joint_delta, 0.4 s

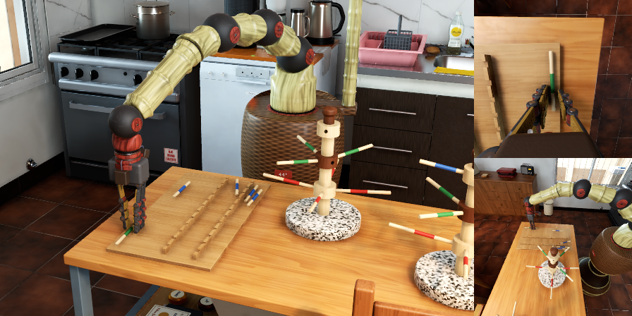R joints 22 58 17 43 0 62 -18, 777 -307 30, 0 0 -100, -8 -100 0, 23. Torso joints 177. Base. Camera 2093 286 795, -90 -21 -38, -23 97 0

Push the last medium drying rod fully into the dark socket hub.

R499504499498498501502477 B500500500
